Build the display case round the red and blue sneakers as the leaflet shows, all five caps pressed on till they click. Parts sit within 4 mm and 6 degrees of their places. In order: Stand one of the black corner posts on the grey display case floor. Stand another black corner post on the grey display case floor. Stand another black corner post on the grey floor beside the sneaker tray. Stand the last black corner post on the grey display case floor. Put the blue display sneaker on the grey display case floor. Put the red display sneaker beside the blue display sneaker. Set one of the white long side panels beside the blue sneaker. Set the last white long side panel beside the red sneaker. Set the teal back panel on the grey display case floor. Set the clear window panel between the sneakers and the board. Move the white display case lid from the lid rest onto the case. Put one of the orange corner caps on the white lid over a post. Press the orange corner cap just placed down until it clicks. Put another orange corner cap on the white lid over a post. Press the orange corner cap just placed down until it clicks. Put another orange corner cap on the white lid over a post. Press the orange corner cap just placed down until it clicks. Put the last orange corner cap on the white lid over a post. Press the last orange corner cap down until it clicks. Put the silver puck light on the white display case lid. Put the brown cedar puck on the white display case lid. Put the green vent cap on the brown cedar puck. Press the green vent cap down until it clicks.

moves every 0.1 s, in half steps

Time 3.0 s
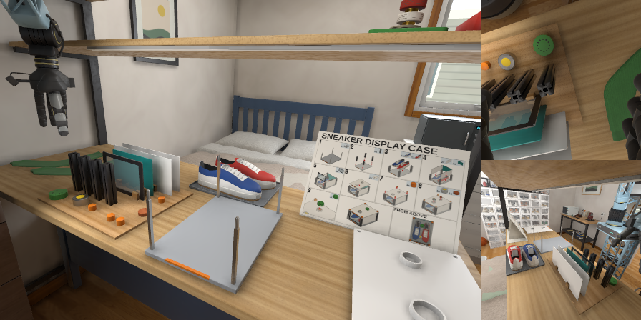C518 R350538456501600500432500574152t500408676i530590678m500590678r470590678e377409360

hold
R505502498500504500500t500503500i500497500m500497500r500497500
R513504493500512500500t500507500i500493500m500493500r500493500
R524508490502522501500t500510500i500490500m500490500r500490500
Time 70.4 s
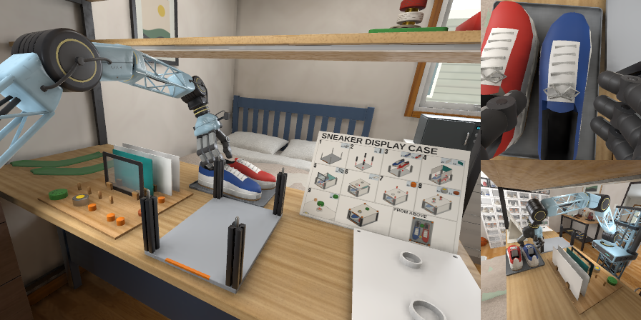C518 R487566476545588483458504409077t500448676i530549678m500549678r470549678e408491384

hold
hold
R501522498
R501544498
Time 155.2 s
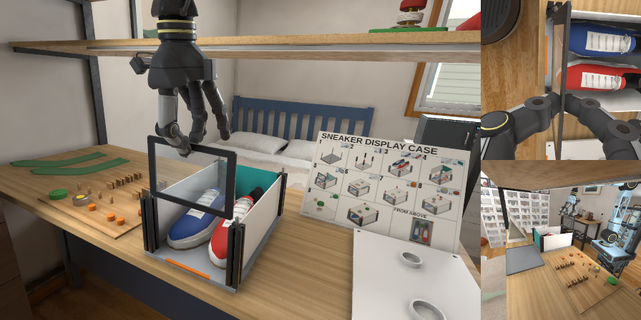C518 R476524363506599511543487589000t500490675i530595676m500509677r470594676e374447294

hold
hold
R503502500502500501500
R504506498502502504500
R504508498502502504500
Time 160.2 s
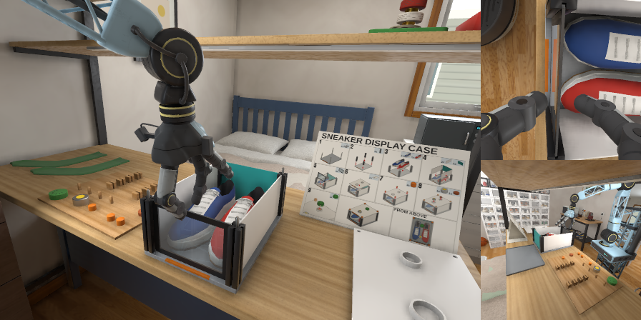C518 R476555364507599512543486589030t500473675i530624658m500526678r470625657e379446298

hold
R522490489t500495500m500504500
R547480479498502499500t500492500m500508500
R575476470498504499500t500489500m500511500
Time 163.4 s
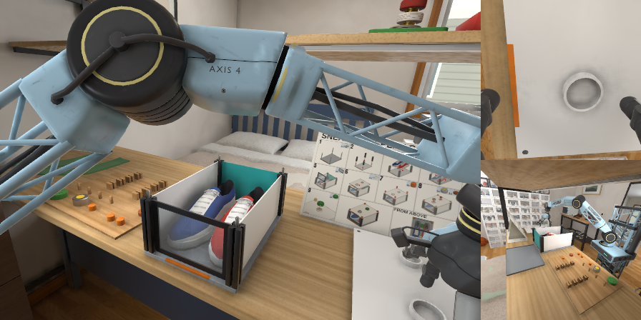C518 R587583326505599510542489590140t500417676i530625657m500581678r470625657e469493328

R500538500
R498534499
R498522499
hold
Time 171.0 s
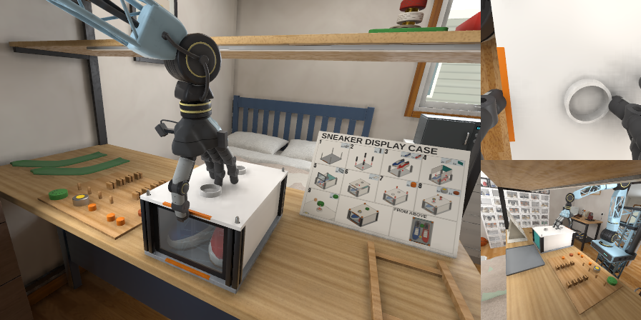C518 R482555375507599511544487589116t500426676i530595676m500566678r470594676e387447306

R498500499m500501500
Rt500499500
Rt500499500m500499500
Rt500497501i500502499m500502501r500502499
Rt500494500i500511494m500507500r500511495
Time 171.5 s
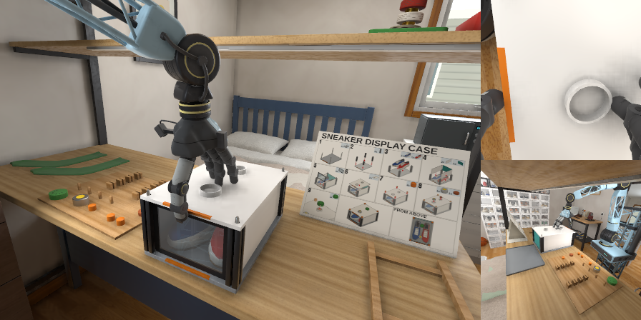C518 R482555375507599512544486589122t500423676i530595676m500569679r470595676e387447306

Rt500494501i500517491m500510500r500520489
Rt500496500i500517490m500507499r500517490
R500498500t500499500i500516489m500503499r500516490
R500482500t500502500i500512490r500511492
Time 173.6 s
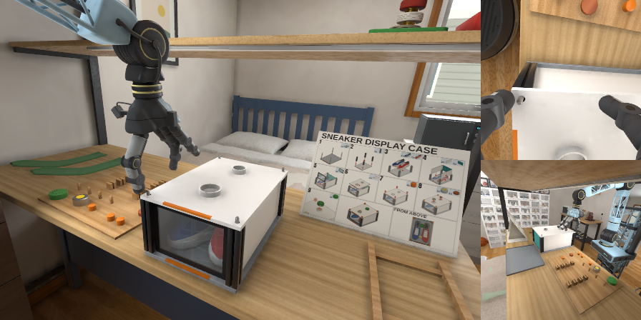C518 R451550390505599510538489592095t500435676i530623658m500553678r470622659e380446296

R410556542498490503500t500509500m500489500
R415560541498488503500t500509500m500488500
R416564539498488503500t500509500m500488500
R418568537499488502500t500509500m500488500
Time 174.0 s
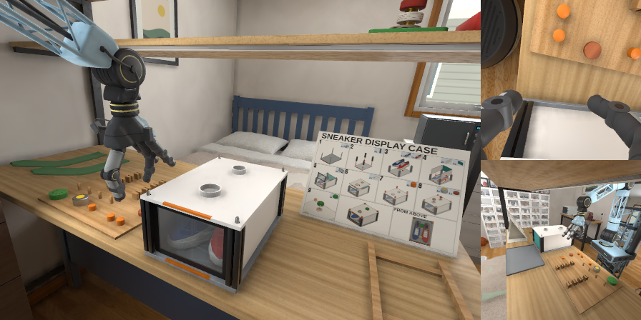C518 R435560398503600508532492594075t500443676i530623658m500542678r470622659e380446301

R420570537500488500500t500510500m500488500
R423572534500488500500t500511500m500495500
R427570532500488500500t500512500m500495500
R437558527500488500500t500512500m500496500
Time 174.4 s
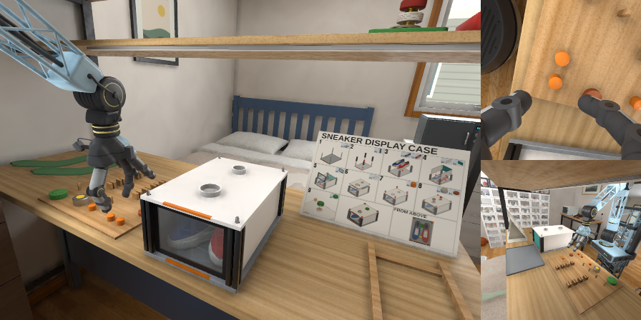C518 R417577406502600507523493597051t500456676i530623658m500530678r470622659e381447309

R453542518500492500500t500512500
R470526511502496501500t500512500
R488512504502498501500t500507498i500500499m500489497r500501499
Rt500501500i500502498m500500501r500502498
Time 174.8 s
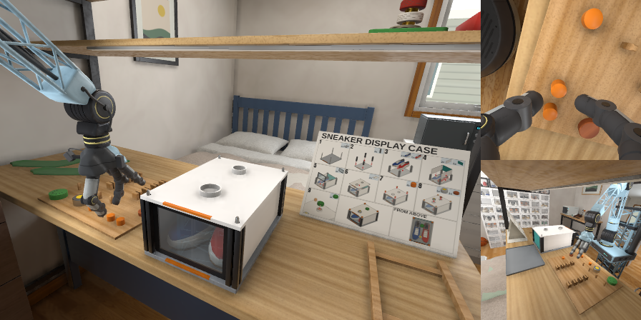C518 R410583409502600507519493598036t500467676i530623658m500526678r470622659e381447314

Rt500502500i500502498m500502501
Rt500505499i500503497m500497499
R500502500t500503500i500505496m500502500r500504496
R500518500
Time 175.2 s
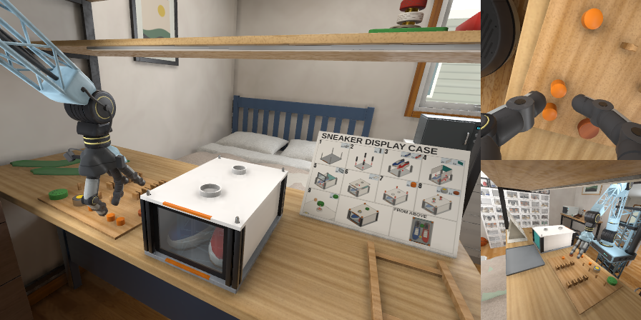C518 R410583409502600507519493598027t500471675i530621660m500522677r470621660e381447314

R500536500i500504496
R500540500i500501499r500503497
R500530500
R500516500
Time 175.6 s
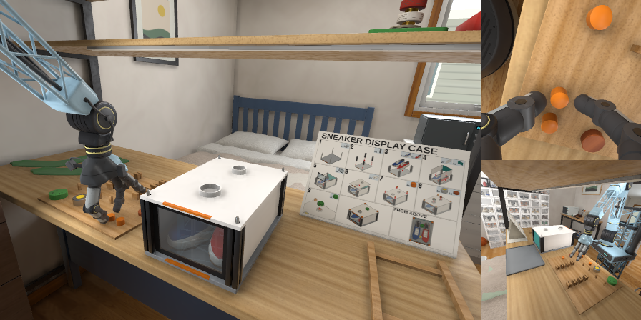C518 R410590409502600507518493598031t500471675i530625657m500526678r470621660e382448319

hold
Rr500503497
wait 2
Rt500502500m500497500r500505496
Rt500504500m500496500
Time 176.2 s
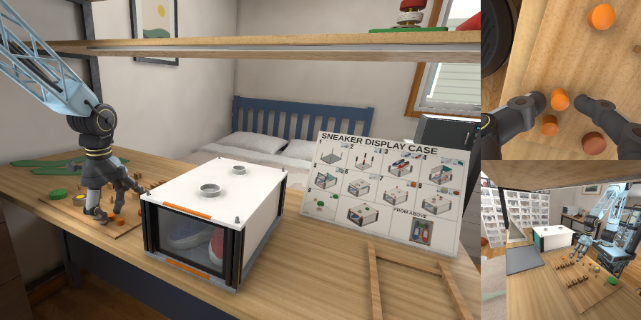C518 R410591409502600507518493598030t500472675i530625657m500525678r470620661e382448319

Rm500496500
Rt500504500m500496500
Rt500504500m500496500
Rt500504500m500496500
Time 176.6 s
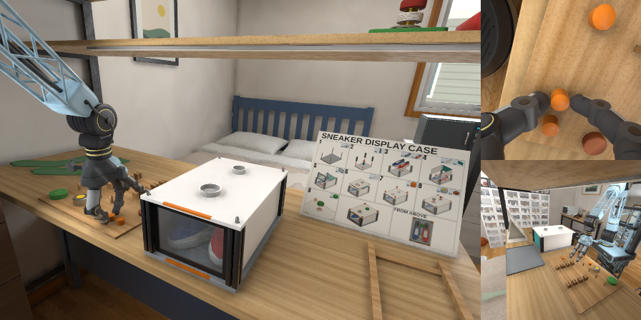C518 R410591409502600507518493598021t500476675i530625657m500520678r470623659e382448319

Rt500504500m500496500
Rt500499500m500499500
Rt500510497i500497503m500484494r500500499
Rt500520491i500493506m500468484r500497503
Rt500529486i500493506m500459475r500493506
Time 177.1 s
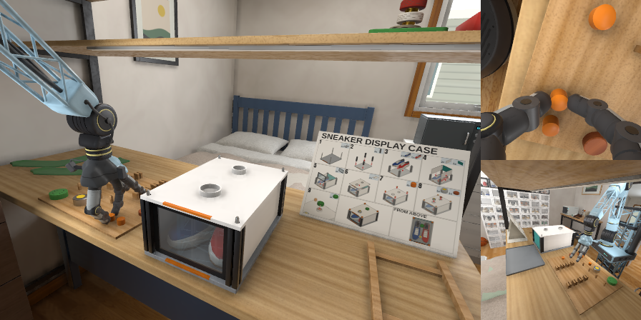C518 R410591409502600507518493598017t500477676i530624658m500517677r470621660e382448319

Ri500492506m500460476r500492506
R501488498t500528487i500492506r500492506
R501466498i500492506m500460477r500493505
R510442492499494502500i500492505r500493505
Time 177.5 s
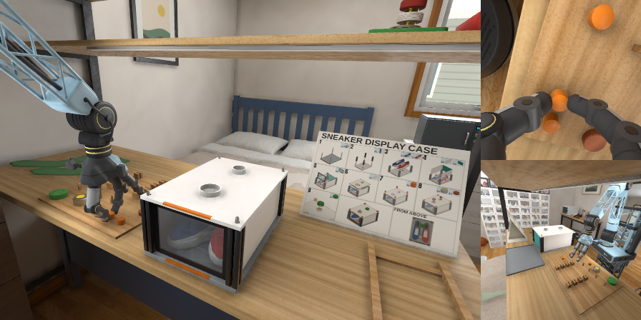C518 R411588409502600507518493598014t500478675i530613667m500516677r470612668e382448317

R524426483497484500500i500492505r500494504
R540416472497474500500i500492505
R546414462497468500500i500492505r500499500
R553416459497464500500i500493504r500499500
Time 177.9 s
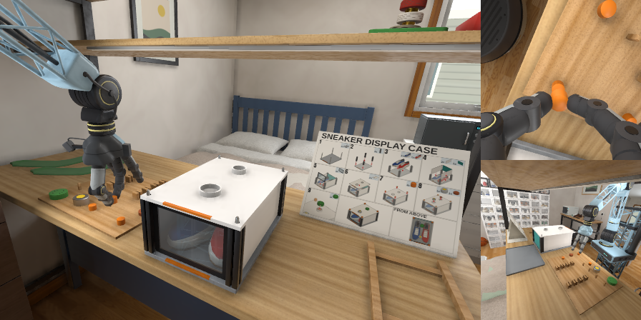C518 R417572404501600506503494600014t500479675i530603672m500516677r470606672e380447305

R558418460497464500500i500496502r500498501
R563422459498464499500i500498501r500495503
R571430455500464500500i500498501r500494503
R576440448500464500500
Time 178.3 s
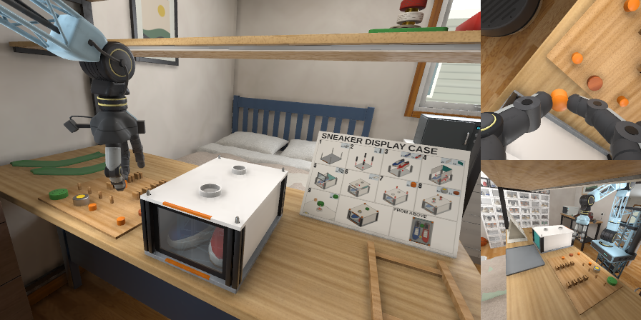C518 R428558396499600505480495598014t500479675i530599675m500516677r470603673e378446296

R579446443500464500500
R574452440500464500500r500497501
R570458442500466500500e490500486
R558472448500470500500i500499500r500497501
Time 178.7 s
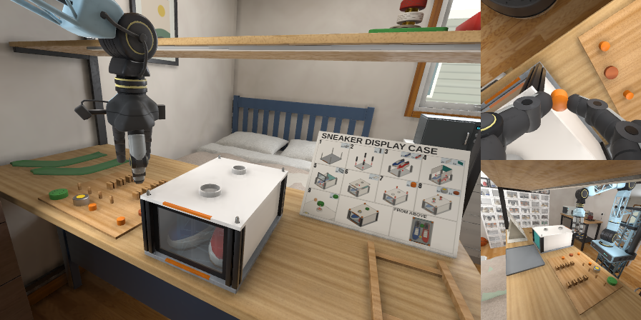C518 R444546382497600506453493588014t500479675i530598675m500516677r470597675e377447291

R544492462498478499500
R526510477498486499500
R511522491i500498501r500499501
R502520497
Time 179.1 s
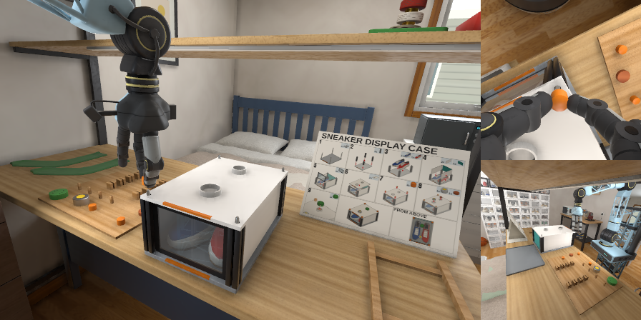C518 R451547376496600505444493582014t500479675i530597676m500516677r470595676e377447291

R500510500
hold
hold
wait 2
R499500502
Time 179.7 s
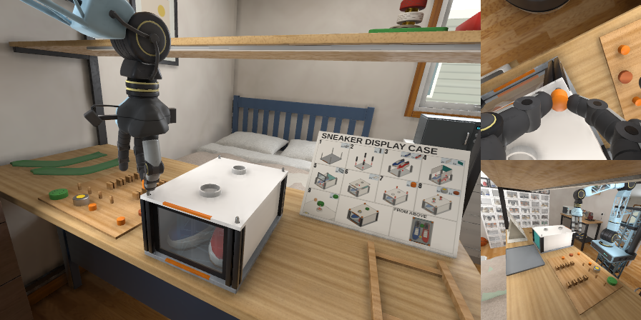C518 R451548376497600505444494583014t500479675i530595676m500516677r470595677e377446291

hold
hold
hold
R500506500
R500510500
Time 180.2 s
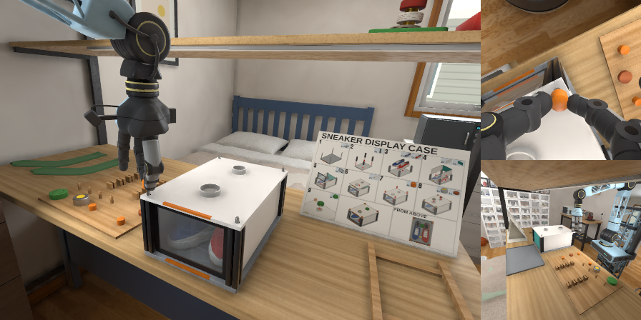C518 R451548377497600505444494583014t500479675i530595676m500516677r470595677e378446292

R500514500
R500514500
R498514499
R498514499
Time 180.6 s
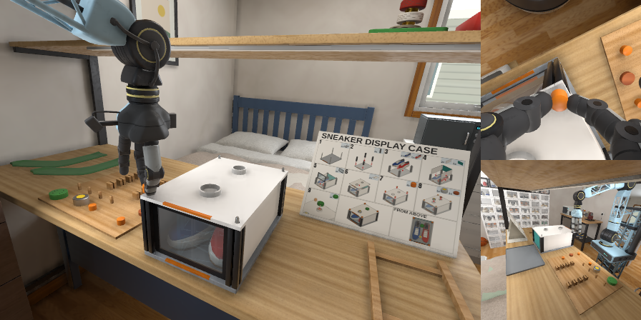C518 R451551377497600505444494583014t500479675i530595676m500516677r470595677e378446292

R500510500
hold
hold
hold
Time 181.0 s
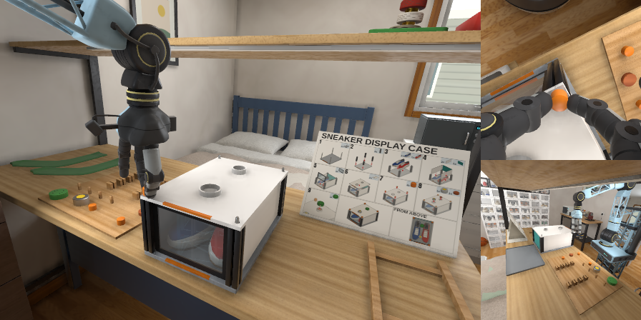C518 R451552377497600505444494583014t500479675i530595676m500516677r470595677e378446293

Rt500515495m500478491
Rt500499500m500499500
Rm500501500
hold
Rt500500499m500500499
Rt500499500
Rt500496500i500502499m500504500r500502499
Rt500494500i500515491m500508500r500516491
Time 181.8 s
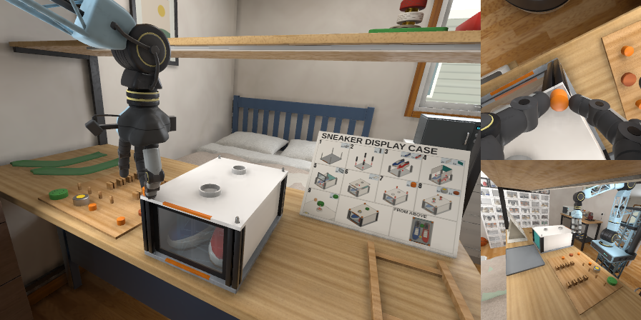C518 R451552377497600505444494583021t500475675i530595676m500519677r470595677e378446293

Rt500493501i500518489m500508501r500517491
Rt500497501i500519488m500505501r500516490
R500494500t500500501i500517488r500514490
R500482500i500512491r500511491
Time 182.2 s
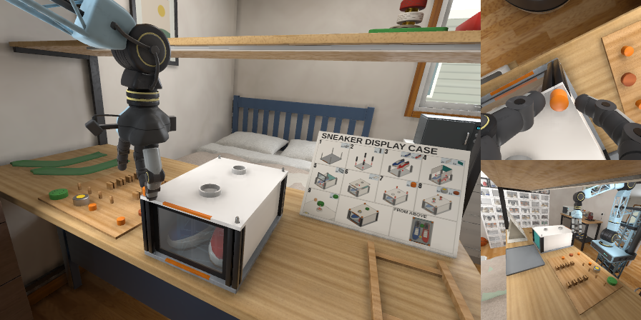C518 R451552377497600505444494583033t500470676i530614665m500527678r470612667e378446293

R500476500i500508494r500511491
R500476500i500504497r500508493
R494482508
R483488525r500504496
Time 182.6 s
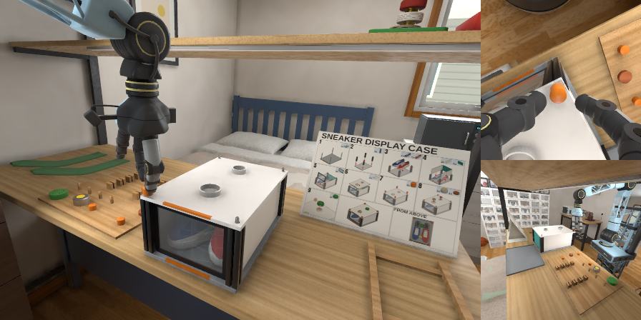C518 R451548377497600505444494583032t500471676i530625657m500527678r470621660e377446291

R478498531
R482510526r500504496
R491520513r500505496
R495528507
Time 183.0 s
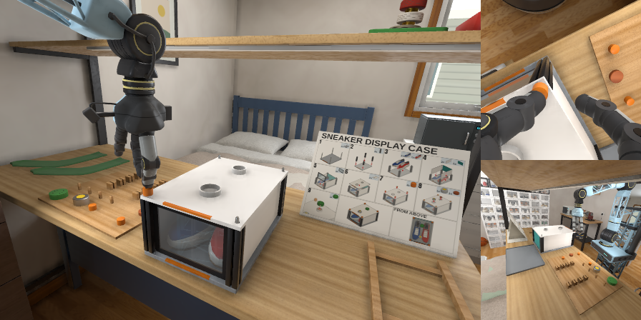C518 R447548382497600505444495583033t500470676i530624657m500527678r470622659e378446293

R497538505r500503497
R497546505t500502500
R497548505t500502501
hold
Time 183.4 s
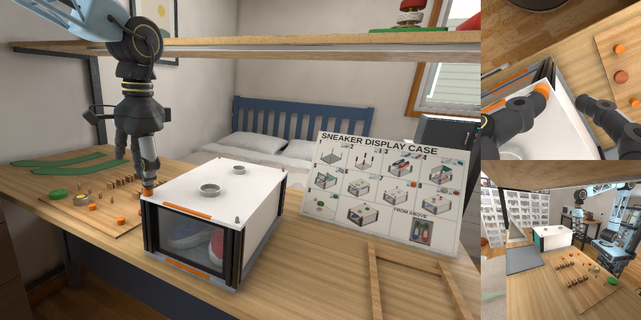C518 R447549381500600502444498583032t500471673i530624657m500527678r470625657e378446294

Rt500501503
hold
R495534507t500501504
R495518507
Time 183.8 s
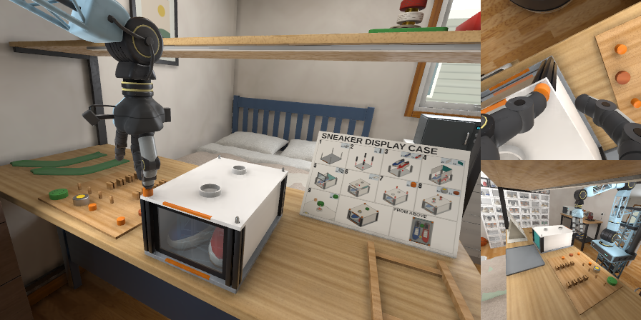C518 R447549381500600501444499583032t500471673i530624657m500527678r470625657e378446295

R498504503t500501505
R503492495
R510490485
R514492476t500502500
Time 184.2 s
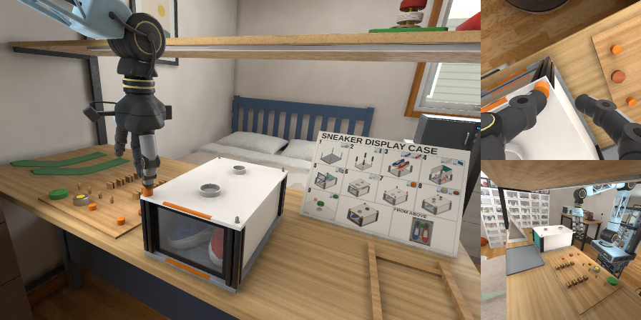C518 R448547381498600504444496583032t500471679i530624657m500527678r470625656e378447293

R512496479t500500498
R507500490
Rt500499498
hold
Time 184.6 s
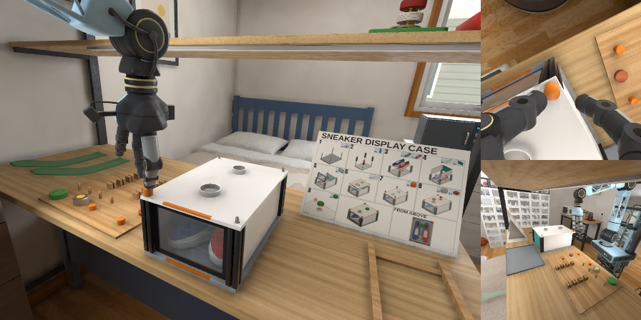C518 R450546378497600505444494583032t500472677i530624657m500527678r470625657e377447292

hold
R493486507500496500500
R480478518500490500500
R459490537498482499500
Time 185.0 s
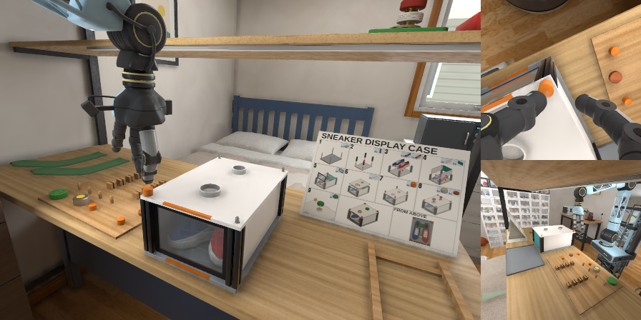C518 R448544380497600505441494581032t500471676i530624657m500527678r470625657e377446291

R442514552497478500500
R433540558497478500500
R432558555499482502500
R441574549500492500500
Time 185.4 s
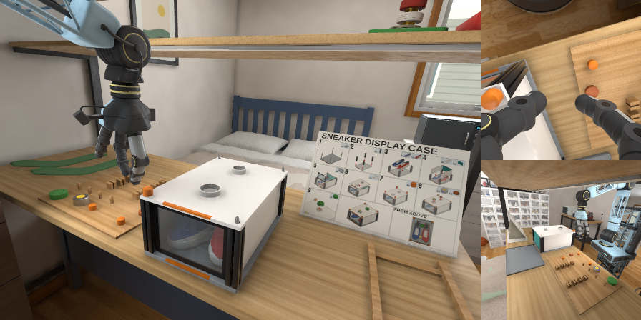C518 R435550391496600503430495572032t500471676i530624657m500527678r470625656e379446296

R449584545500500500500
R456592538502508501500
R459594535502514501500
R462592530503518500500
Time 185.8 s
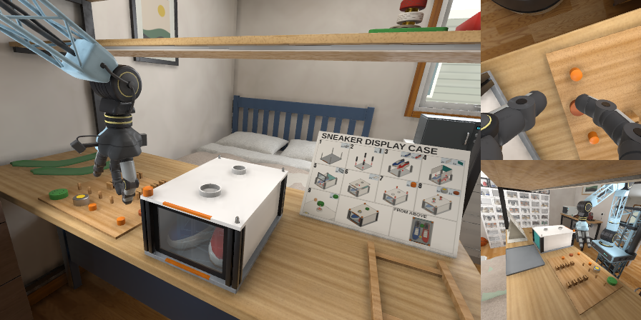C518 R425571400496600502434496575032t500471676i530624657m500527678r470625656e381447306

R466584527503520500500
R474564523504518501500
R479542519504514501500
R489520509504508501500
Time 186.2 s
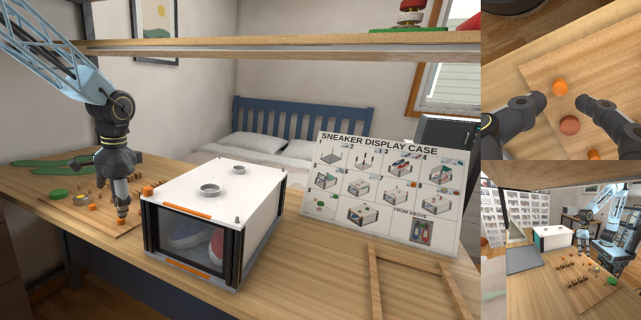C518 R420583405497600505443494582032t500471676i530624657m500527678r470625656e383448314

hold
hold
hold
R500500500
R500510500
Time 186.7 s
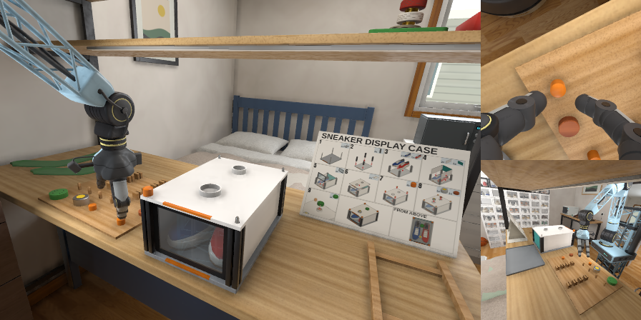C518 R420583405496600506444493582032t500471676i530624657m500527678r470625656e383448314

R500530500
R500540500
R501538498
R501524498
